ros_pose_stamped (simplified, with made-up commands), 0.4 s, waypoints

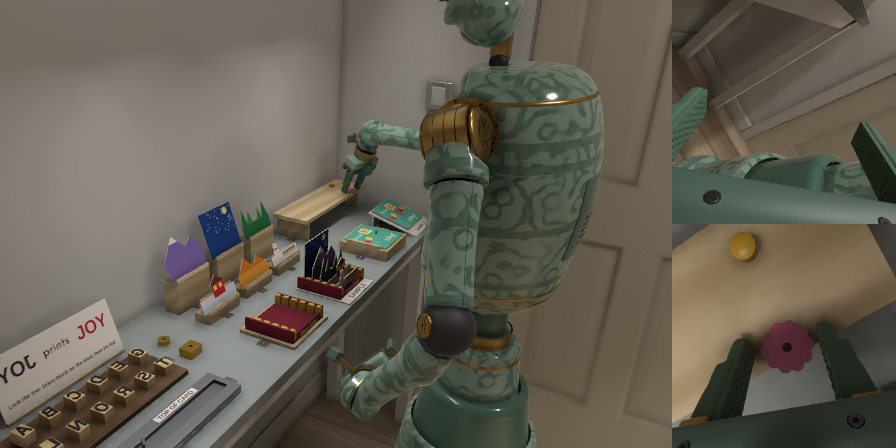R 575 -476 890, 35 -10 -93, -30 -95 -1, 49. L 212 146 720, 33 -91 -25, -65 -41 64, 110. Base. Camera -226 1226 1508, 42 -83 -37, -89 -46 4
right_pose: {position: {x: 0.5749, y: -0.4759, z: 0.8896}, orientation: {x: 0.971, y: -0.150, z: 0.184, w: 0.025}}
right_gripper: {position: 0.0494}
left_pose: {position: {x: 0.2121, y: 0.1457, z: 0.7199}, orientation: {x: 0.766, y: -0.194, z: 0.344, w: 0.507}}
left_gripper: {position: 0.1100}
base: {forward: 0.0000, left: 0.0000, turn_left: 0.000}

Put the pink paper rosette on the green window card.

right_pose: {position: {x: 0.5747, y: -0.4768, z: 0.8862}, orientation: {x: 0.971, y: -0.150, z: 0.183, w: 0.027}}
right_gripper: {position: 0.0334}
left_pose: {position: {x: 0.2125, y: 0.1454, z: 0.7197}, orientation: {x: 0.766, y: -0.194, z: 0.344, w: 0.507}}
base: {forward: 0.0000, left: -0.0002, turn_left: 0.000}
